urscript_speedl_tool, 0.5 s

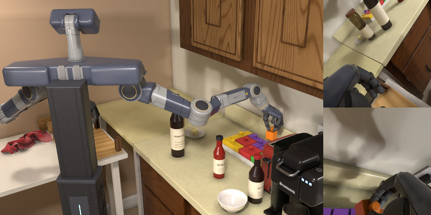R 486 827 1641, -1 100 4, 100 1 5, 10, tips 14 35 124, 23 61 125, 6 60 124, -10 43 56, -22 42 51. L -410 823 1800, 0 100 0, -100 0 -5, 22, tips 15 -29 124, 24 -65 126, 6 -65 125, -10 -40 66, -21 -39 60. Base. Camera 971, -2 39 92, 100 5 0

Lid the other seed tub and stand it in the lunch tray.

speedl(in_tool([-0.073, 0.032, 0.035, -0.01, 0.00, 0.39]), a=5) # right
rq_move(255) # right
set_thumb([0.000, 0.000, 0.000]) # right
set_index([0.000, 0.000, 0.000]) # right
set_middle([0.000, 0.000, 0.000]) # right
set_ring([0.000, 0.000, 0.000]) # right
set_little([0.000, 0.000, 0.000]) # right
speedl(in_tool([0.000, 0.000, 0.000, 0.00, 0.00, 0.00]), a=5) # left
rq_move(197) # left
set_thumb([0.000, 0.000, 0.000]) # left
set_index([0.000, 0.000, 0.000]) # left
set_middle([0.000, 0.000, 0.000]) # left
set_ring([0.000, 0.000, 0.000]) # left
set_little([0.000, 0.000, 0.000]) # left
set_base([0.000, 0.000, 0.000])
